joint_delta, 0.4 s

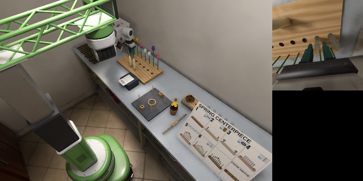R joints -78 71 101 58 -81 -66 18, 760 398 102, 9 0 -100, 0 100 0, 33. Torso joints 603. Base. Camera 51 -693 1057, 35 55 -76, 79 -61 -8

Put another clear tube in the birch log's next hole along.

R500500500501500500499482 B500500500
